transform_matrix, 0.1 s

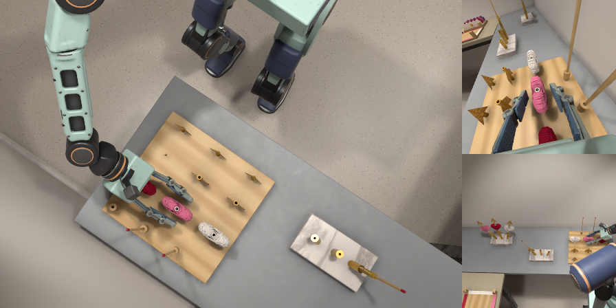R 563 141 825, 0 76 -64, 100 0 0, 56. Base. Camera 516 261 2158, -10 -6 -99, -57 82 0
matrix: 0.003 1.000 -0.002 0.563 0.644 0.000 0.765 0.141 0.765 -0.004 -0.644 0.825; gripper: 0.056
base: 0.000 0.000 0.000

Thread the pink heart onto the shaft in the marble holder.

matrix: 0.003 1.000 -0.001 0.563 0.645 -0.001 0.764 0.141 0.764 -0.003 -0.645 0.825; gripper: 0.023
